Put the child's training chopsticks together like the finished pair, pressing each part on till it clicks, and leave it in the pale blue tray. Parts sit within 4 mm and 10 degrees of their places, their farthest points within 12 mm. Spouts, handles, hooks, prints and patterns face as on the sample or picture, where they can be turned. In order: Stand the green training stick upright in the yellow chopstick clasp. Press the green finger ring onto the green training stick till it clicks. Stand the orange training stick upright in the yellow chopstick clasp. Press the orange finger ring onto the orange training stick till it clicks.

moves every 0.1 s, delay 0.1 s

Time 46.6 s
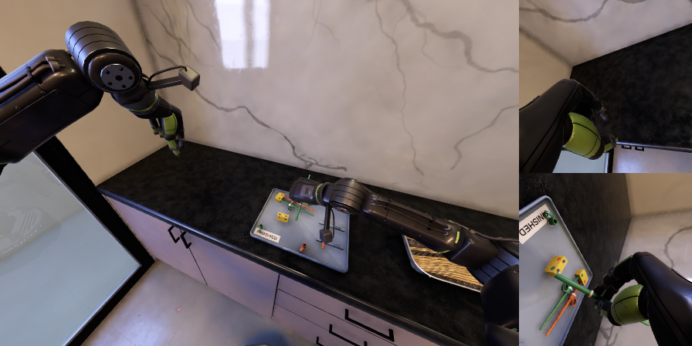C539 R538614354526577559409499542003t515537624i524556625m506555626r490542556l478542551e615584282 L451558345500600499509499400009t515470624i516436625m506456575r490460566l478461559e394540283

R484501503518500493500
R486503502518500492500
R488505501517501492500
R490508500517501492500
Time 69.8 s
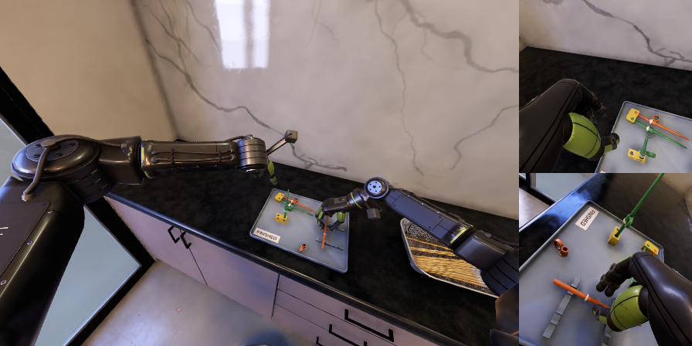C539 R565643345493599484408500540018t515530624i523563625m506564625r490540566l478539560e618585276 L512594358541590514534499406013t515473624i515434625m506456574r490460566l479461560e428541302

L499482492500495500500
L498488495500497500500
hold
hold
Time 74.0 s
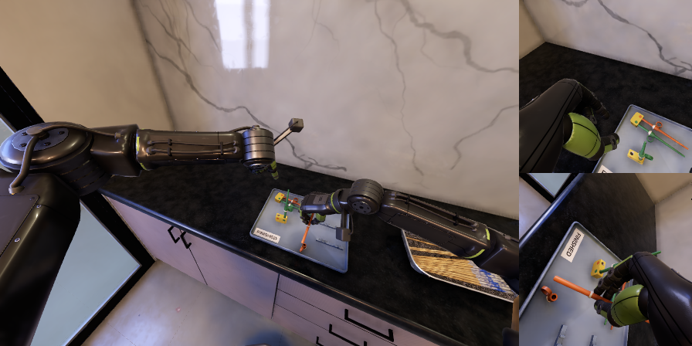C539 R542623338512597520415500552003t515537624i524555626m506555625r490543555l478542551e621579275 L512587356540590519544499410013t515473624i515434625m506456574r490460566l479461560e430537301

R472484495515506490500
R473485497514506490500
R475487500514506490500
R476489501514506490500
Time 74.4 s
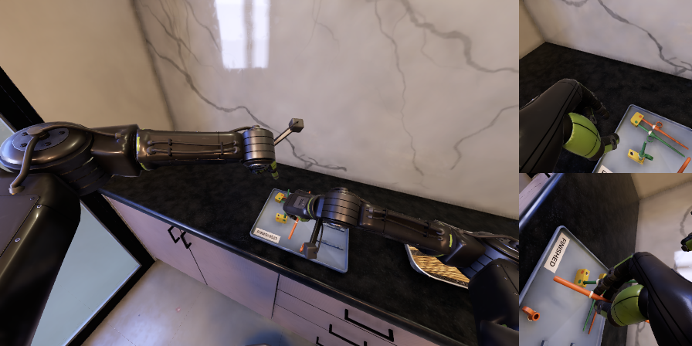C539 R531616337529588538420500560003t515537624i524555626m506555625r490543555l478542551e612585285 L512587356540590519544499410013t515473624i515434625m506456574r490460566l479461560e430537301

R479491503513506489500
R481494505513506488500
R482497507513506488500
R484499509513506488500
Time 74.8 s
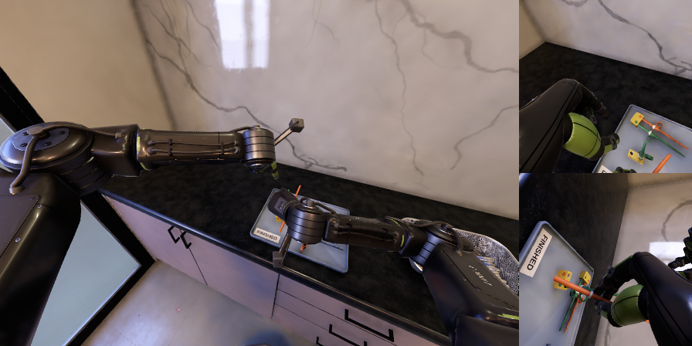C539 R523613340546573551426500567003t515537624i524555626m506555625r490543555l478542551e596590297 L512587356540590519544499410013t515473624i515434625m506456574r490460566l479461560e430537301

R487501511513506488500e469501515
R489504512512506488500
R491506514512505487500
R493507515511505487500i498493497
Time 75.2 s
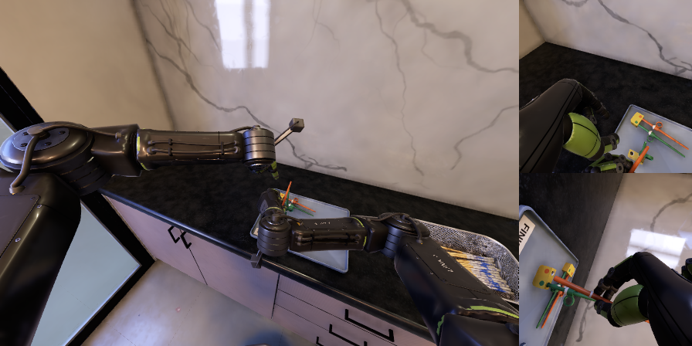C539 R519614345563553557433500574003t515537624i524555626m506555625r490543555l478542551e582592303 L512587356540590519544499410013t515473624i515434625m506456574r490460566l479461560e431537301

R495508515511506487500
R497510515511506487500
R499512517510505487500
R500513518508504489500
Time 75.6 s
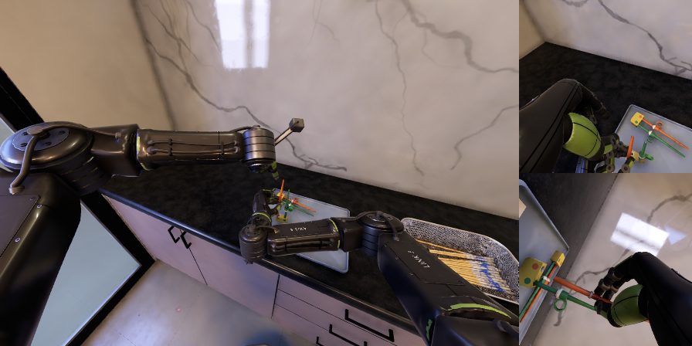C539 R518617353576529558440500580003t515537624i524555625m506555625r490543555l478542551e572593306 L512587356540590519544499410013t515473624i515434625m506456574r490460566l479461560e431537301

R501514515505502494500
R502514510502501498500
R502508505
hold
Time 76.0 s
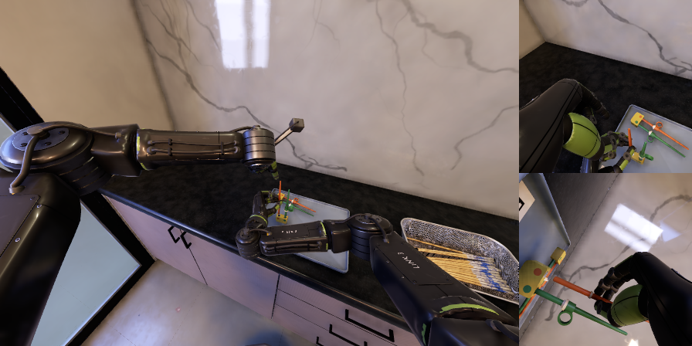C539 R518623359581518556443500582003t515537624i524555625m506555625r490543555l478542551e567595305 L512587356540590519544499410013t515473624i515434625m506456574r490460566l479461560e431537301

hold
R501503499501499500500
R501506499
R501507499501500499500e498501500
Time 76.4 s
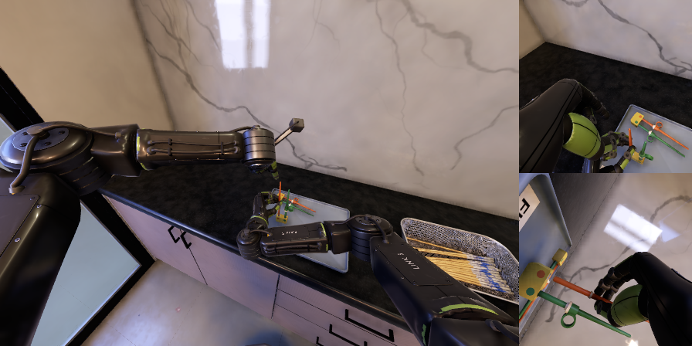C539 R519624359580518557442499581003t515537624i524555625m506555625r490543555l478542551e567596305 L512587356540590519544499410013t515473624i515434625m506456574r490460566l479461560e431537301

R500506499e497500500
R499506499
R499506499
R500506498500500499500
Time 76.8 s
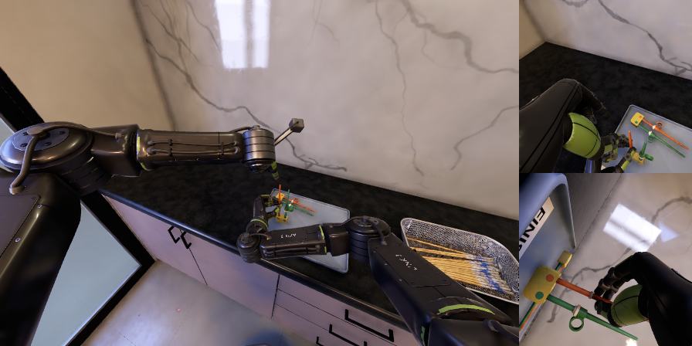C539 R519627359580517557442499582003t514537624i523554625m506555625r490543555l478542551e567597305 L512587356540590519544499410013t515473624i515434625m506456574r490460566l479461560e431537301

R500507498
R500506498499500499500
hold
Rt504511497i499494498
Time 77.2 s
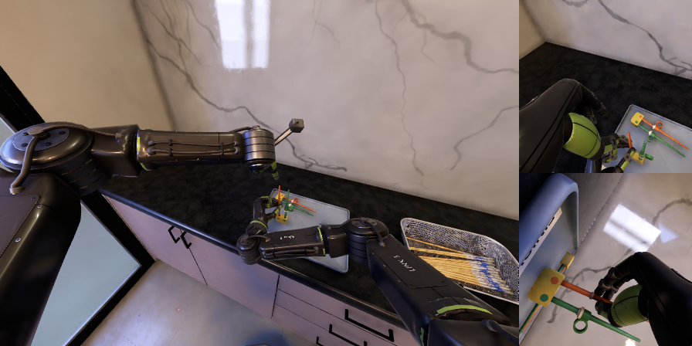C539 R518629359580516557442500581003t513537624i523554625m506555625r490543555l478542551e566598304 L512587356540590519544499410013t515473624i515434625m506456574r490460566l479461560e431537301

hold
Rt504508498i499496499m500496498
R500500499t501503499i500499499m500499499
R500499498t500499500i500501500m500501500
R500499498t500497500i500503500m500503500
Rt500495500i500505500m500505500
R499499498t501494500i500508500m500507500r500498504l500498504
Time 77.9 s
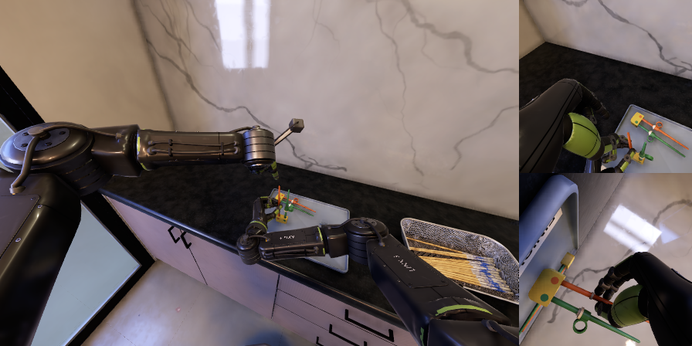C539 R518629359580516557442500581006t513535624i524556625m507557625r490543555l478542551e566598304 L512587356540590519544499410013t515473624i515434625m506456574r490460566l479461560e431537301

R497498497t501497500i500506500m500505500l500499503
R493497495t502499500r500498507l501498506
R491496491l501499502
R491493484r500500502l501500502
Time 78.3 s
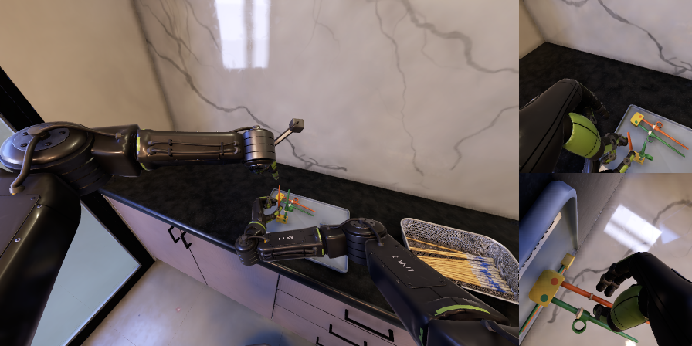C539 R517629358580516557442500581018t514530624i523563625m507563625r490541560l478540554e564598304 L512587356540590519544499410013t515473624i515434625m506456574r490460566l479461560e431537301

R494488477r500500502l500500502
R506481471r500500502
R520477470e523504495
R534477477r500500502l501500502e536510486
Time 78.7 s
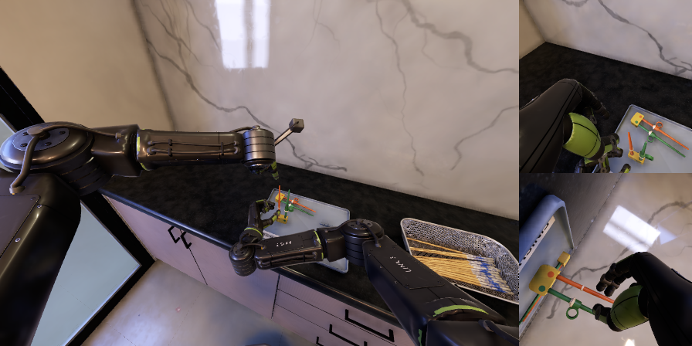C539 R516624349580516557442500581018t515531624i523563625m507563625r490541564l478539557e565598304 L512587356540590519544499410013t515473624i515434625m506456574r490460566l479461560e431537301

R544480485e545513479
R549485497r500499501e549511474
R549491506e548508471 L501501499
R549495514 L503506496
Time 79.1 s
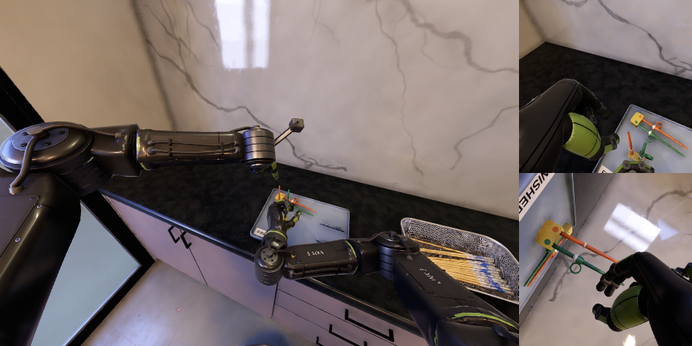C539 R533616343580517557442500581018t515531624i523563625m507563625r490541566l479539559e583603296 L512587356540590519544499410013t515473624i515434625m506456574r490460566l479461560e430537301

R546498518 L507514491
R544500522 L512523486
R543503525 L517530482e515511505
R543504527 L521534479
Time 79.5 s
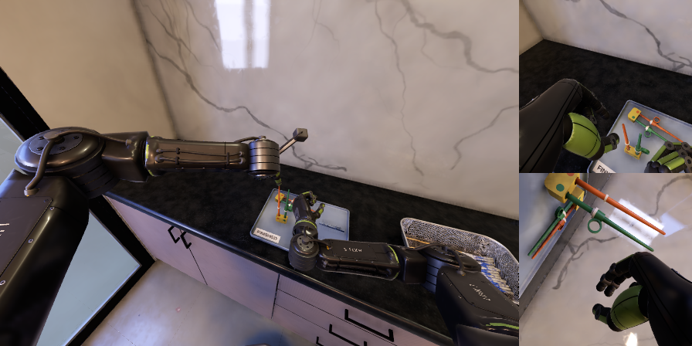C539 R553615351581516557442500582018t515531624i523563625m507563625r490540566l479539559e602598287 L515593353540590519544499410013t515473624i515434625m506456574r490460566l479461560e433540303

R542504528 L524534478
R540504528 L524535478500501499500
R539504529e515484492 L523536478e524530503
R539504529e512485495 L522537479e522544502
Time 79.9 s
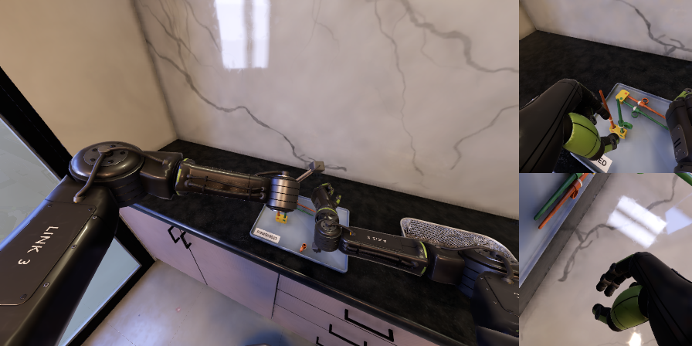C539 R572618363581516557442500582018t515531624i523563625m507563625r490540566l479539559e612591281 L525609344541590518543499410013t515473624i515434625m506456574r490460566l479461560e442548305

R540504529 L522538479e519555499
R537503526 L520539479e519560494
R534500523 L519539479e518561488
R526499516 L516536481e515554485
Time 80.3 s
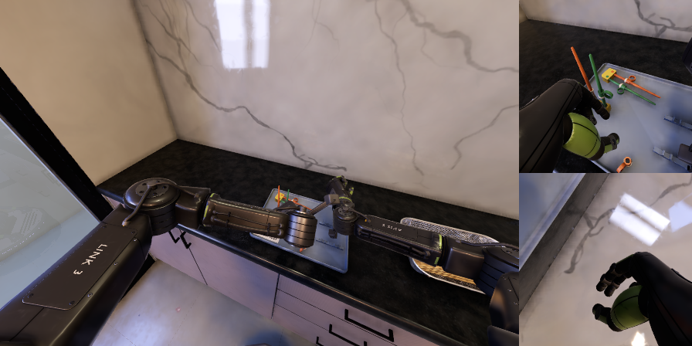C539 R590620376581516557442501582018t515531624i523563625m507563625r490540566l479539559e616586278 L535626335541590518543499410013t515473624i515434625m506456574r490460566l479461560e451570304

R519498510 L512533483e513546483
R508498504 L507526489e508535485
L503520494e505525488
R499499499 L500510497e502514493
